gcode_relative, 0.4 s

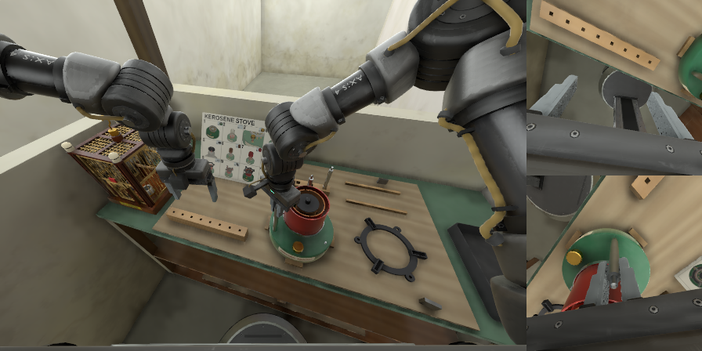R 434 -43 197, 0 0 -100, 78 63 0, 15. L 441 189 260, 0 0 -100, -8 -100 0, 97. Base. Head 0 45. Camera 132 0 652, 70 0 -71, 0 -100 0

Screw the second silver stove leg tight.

T1 G91 G1 X-0.5 Y-0.3 Z-0.1 A0.4 B0.2 C-49.8 S0.0
